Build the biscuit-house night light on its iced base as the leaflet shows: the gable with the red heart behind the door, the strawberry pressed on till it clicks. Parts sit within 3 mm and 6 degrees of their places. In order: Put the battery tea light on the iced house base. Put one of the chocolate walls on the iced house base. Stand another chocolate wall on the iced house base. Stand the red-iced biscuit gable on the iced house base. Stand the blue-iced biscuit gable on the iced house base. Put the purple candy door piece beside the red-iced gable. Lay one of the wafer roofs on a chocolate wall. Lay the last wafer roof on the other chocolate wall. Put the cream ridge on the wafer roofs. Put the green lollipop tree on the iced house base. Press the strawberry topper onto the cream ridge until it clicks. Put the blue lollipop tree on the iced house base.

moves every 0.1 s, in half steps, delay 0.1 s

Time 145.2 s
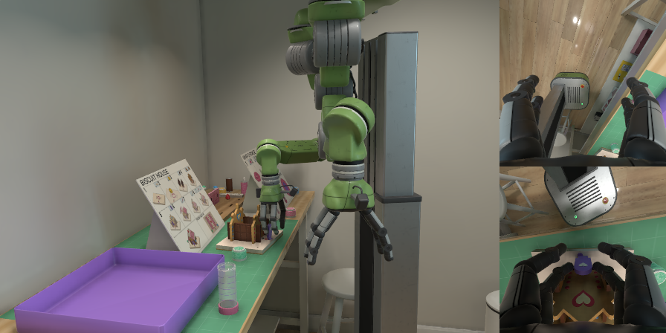C509 R517610595504600498462500408045t518469647i518530646m482524649r482476649e578543639 L545578447500600500400500495126t518574647i518426647m482426647r482574647e555531522

R503504501502500504500i500496500m500503498r500497498
R506506499504500509500m500501499
R512512497508500516500r500501499
R514518496508502523500m500499500
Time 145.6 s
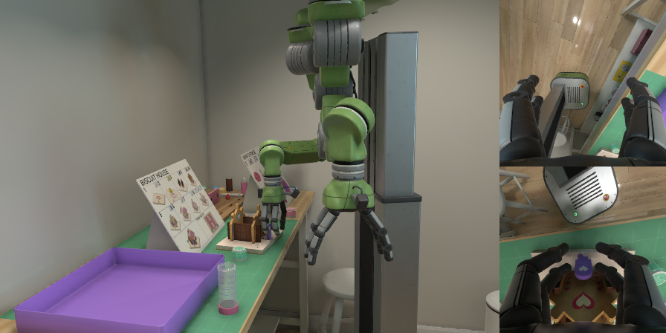C509 R518611595500600500462500408038t518473647i518527646m482527647r482473647e579543641 L545578447500600500400500495126t518574647i518426647m482426647r482574647e555531522

R515520495510500526500
R515518495510500526500
R512514497508500521500
R506508499504500514500
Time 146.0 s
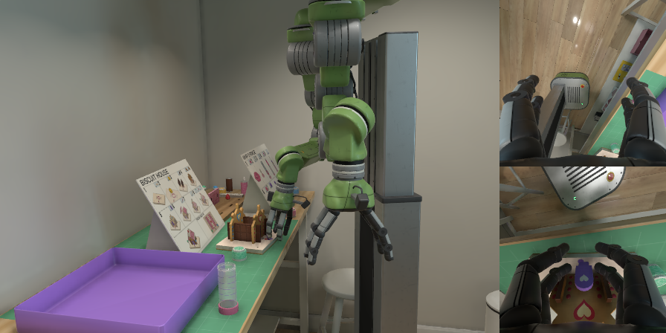C509 R521615594482598508461500408037t518473647i518526646m482527647r482473647e572542653 L545578447500600500400500495126t518574647i518426647m482426647r482574647e555530522

hold
R502500499
R502500499
hold
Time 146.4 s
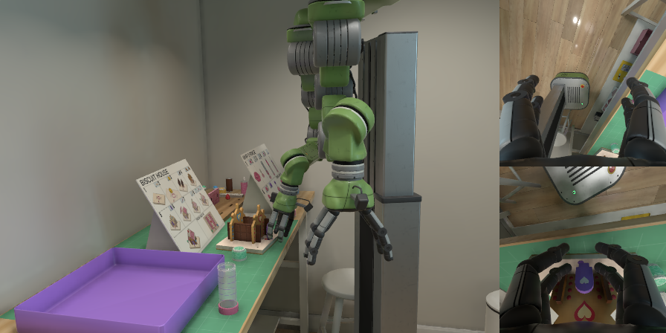C509 R521616594477597509461500408037t518473647i518526646m482527647r482473647e568542656 L545578447500600500400500495126t518574647i518426647m482426647r482574647e555531522

Rt500504500i500498500m500496500r500503500
Rt500509500i500492500m500491500r500508500
Rt500512500i500489500m500488500r500512500
Rt500503499i500497500m500496499r500504499
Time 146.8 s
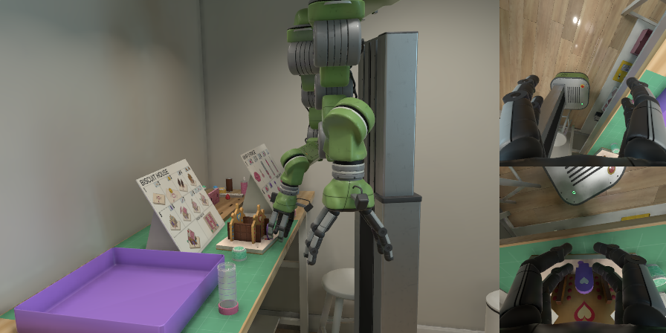C509 R521616594478597509461500408027t518479647i518522646m482521647r482478647e568542656 L545578447500600500400500495126t518574647i518426647m482426647r482574647e555531522

Rt500507497i500490497m500489496r500510496
Rt500502500i500497500m500497500r500503500
Rt500504499i500496499m500495499r500504499
Rt500506498i500491497m500491497r500509497
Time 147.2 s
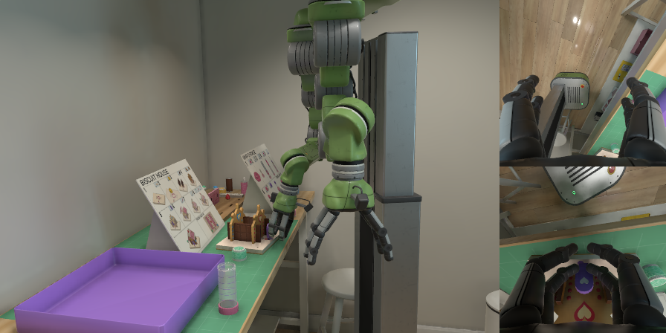C509 R521616594478597509461500408013t518486646i518514645m482513646r482486645e568542656 L545578447500600500400500495126t518574647i518426647m482426647r482574647e555531522

Rt500499501i500501501m500500501r500499501
R496502502t500503500i500495499m500496499r500504499
R493502503t500497502i500504503m500506503r500495503
R491502504
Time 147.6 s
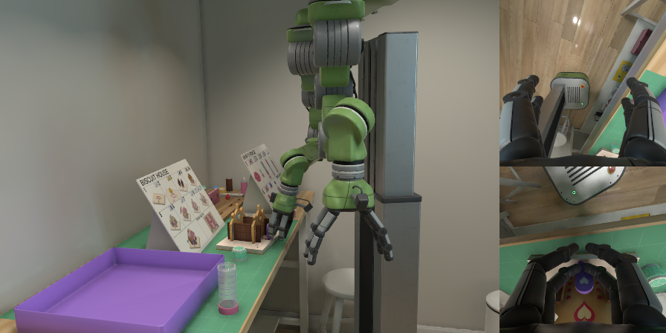C509 R520616594478597509461500408006t518489646i518511645m482509645r482489645e568542656 L545578447500600500400500495126t518574647i518426647m482426647r482574647e555531522

R489502505
R489502505
R489502505i500501500m500501500
R489502505
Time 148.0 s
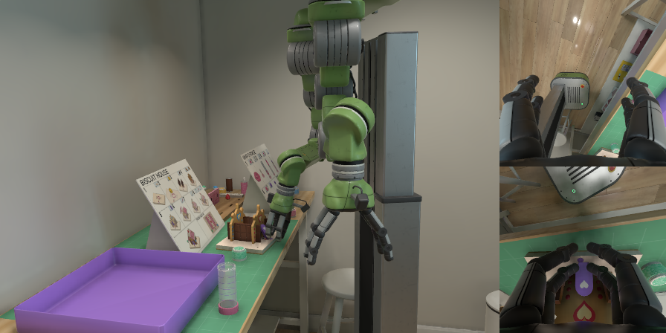C509 R518617595478597509461500408012t518486647i518514647m482514647r482486647e571543654 L545578447500600500400500495126t518574647i518426647m482426647r482574647e555531522

R489502505
R489502505
R489502505
R491502504
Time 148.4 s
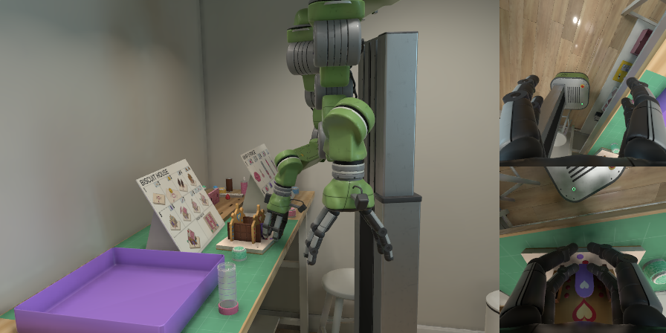C509 R516617596478597509461500408012t518486647i518514647m482514647r482486647e573543652 L545578447500600500400500495126t518574647i518426647m482426647r482574647e555531522

R491502504
hold
hold
hold
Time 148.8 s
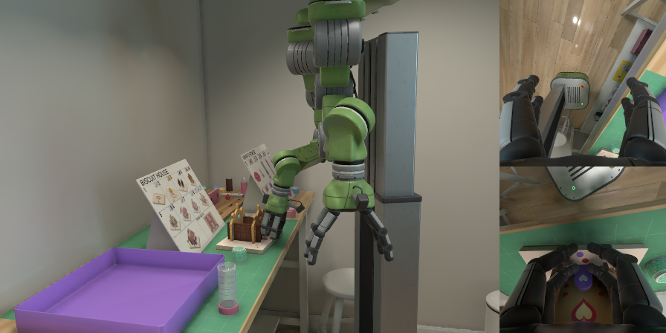C509 R514618596478597509461500408012t518486647i518514647m482514647r482486647e574543651 L545578447500600500400500495126t518574647i518426647m482426647r482574647e555531522

hold
R509494496
R520490491m500501500
R532482487500496496500
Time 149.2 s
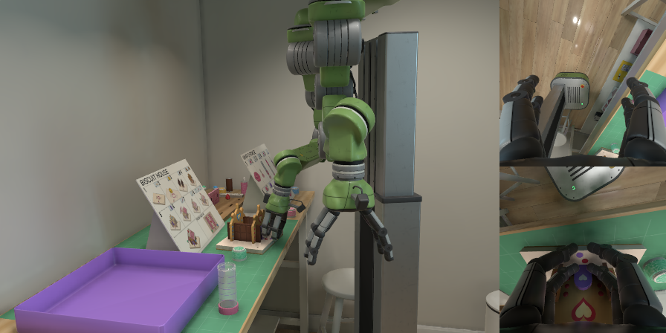C509 R516617595477597509461500408012t518486647i518514647m482514647r482486647e573543652 L545578447500600500400500495126t518574647i518426647m482426647r482574647e555531522

R535472481502488490500
R521452474502478486500
R501434473503472483500
R480418472506468484500
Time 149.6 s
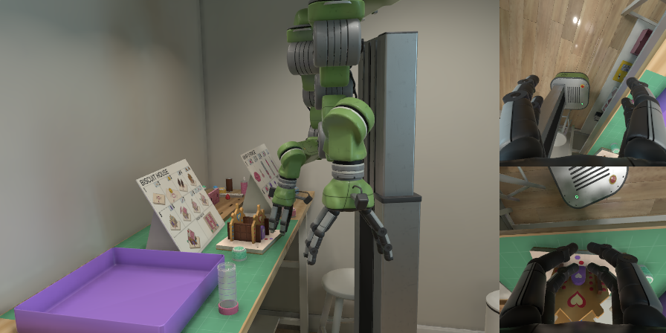C509 R521609591483598508472503404012t518486647i518514647m482515647r482486647e569542654 L545578447500600500400500495126t518574647i518426647m482426647r482574647e555531522

R464408475507466486500
R447412487508466485500
R436422506508468485500
R425438529509468487500
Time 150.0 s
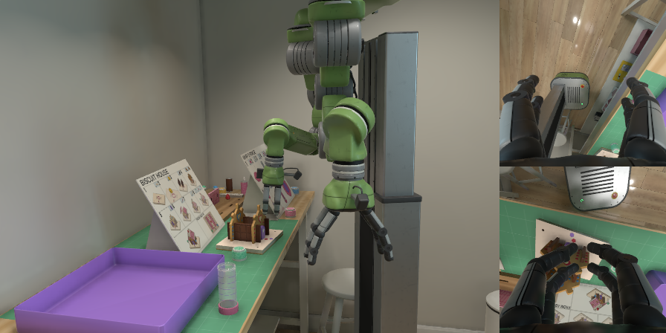C509 R513591588492599510497509400013t518486647i518514647m482515647r482486647e567542641 L545578447500600500400500495126t518574647i518426647m482426647r482574647e555531522

R418454550509468487500
R415470564509470487500
R419482572509474487500
R421488575507474488500
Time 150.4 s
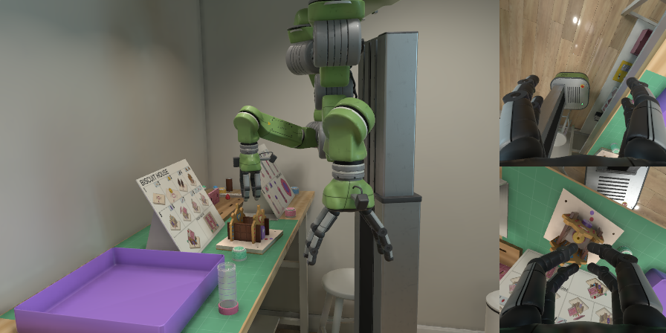C509 R496582598500599514520514403013t518486647i518514647m482515647r482486647e563537628 L545578447500600500400500495126t518574647i518426647m482426647r482574647e555531522

R422490579506474488500
R426492586506474488500
R432494590504474489500
R440496593503474492500
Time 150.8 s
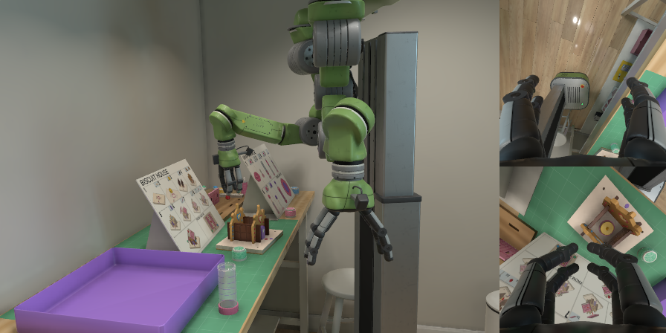C509 R480580615507598517540513409013t518486647i518514647m482515647r482486647e552533620 L545578447500600500400500495126t518574647i518426647m482426647r482574647e555531522

R446498596501474493500
R456500603497474495500
R464502606496474495500
R472506609496474497500
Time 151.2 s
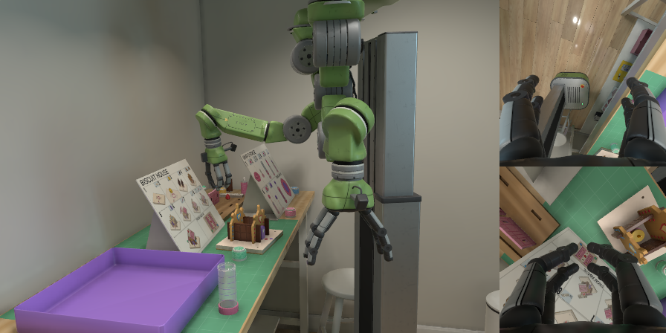C509 R470580636510598517557508418013t518486647i518514647m482515647r482486647e540530620 L545578447500600500400500495126t518574647i518426647m482426647r482574647e555531522

R476506609495474498500
R481508609494476501500
R483508610494476501500
R484508612494476501500
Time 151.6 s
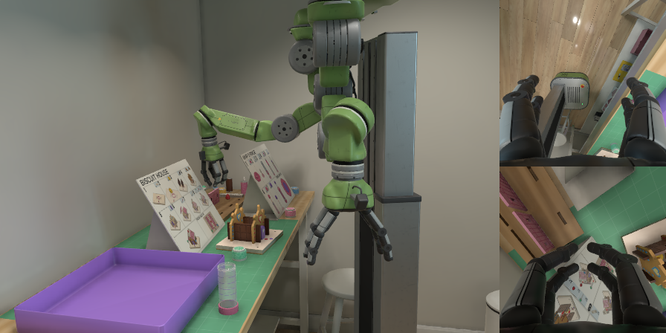C509 R465582658509599513571503429013t518486647i518514647m482515647r482486647e533530625 L545578447500600500400500495126t518574647i518426647m482426647r482574647e555530522

R487510612495476503500
R489510612495476503500
R489510612495476503500
R489512612494476505500
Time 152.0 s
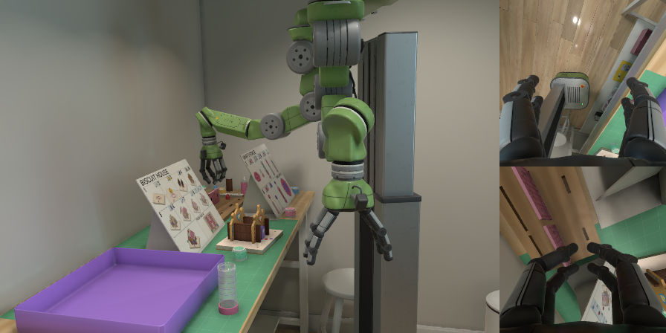C509 R461584682507599509582499443013t518486647i518514647m482515647r482486647e524528635 L545578447500600500400500495126t518574647i518426647m482426647r482574647e555530522

R490516609494476505500
R490518609494476505500
R491522606494474505500
R491530597496476506500
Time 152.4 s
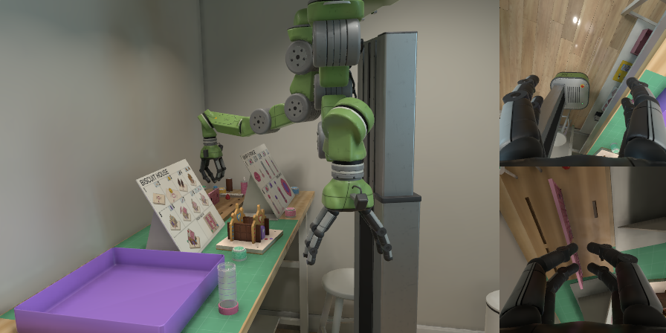C509 R459588704504600503591498459013t518486647i518514647m482515647r482486647e516524650 L545578447500600500400500495126t518574647i518426647m482426647r482574647e555530522

R492534581496478506500
R495528555498484505500
R498520532500490504500
R500510513
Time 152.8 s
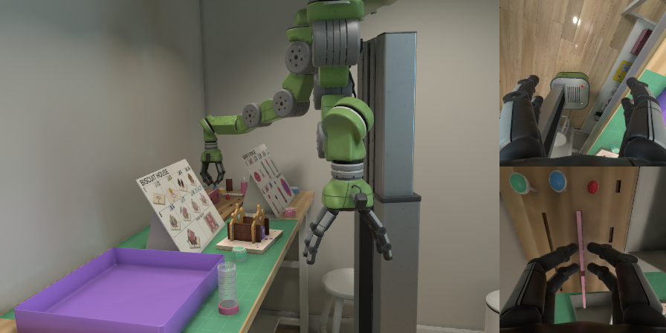C509 R457595719501600499596499472013t518486647i518514647m482515647r482486647e509519664 L545578447500600500400500495126t518574647i518426647m482426647r482574647e555530522

hold
hold
hold
hold
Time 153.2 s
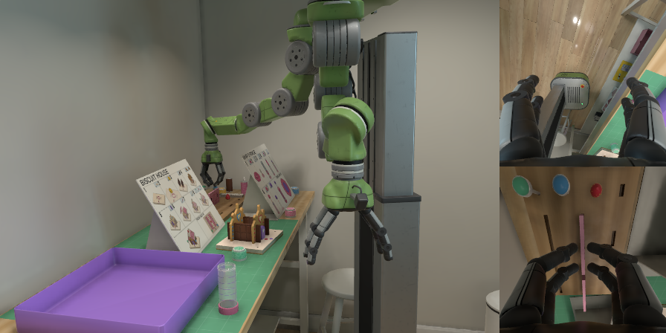C509 R457595720500600500596500473013t518486647i518514647m482515647r482486647e508519665 L545578447500600500400500495126t518574647i518426647m482426647r482574647e555531522

hold
hold
R503498496
hold
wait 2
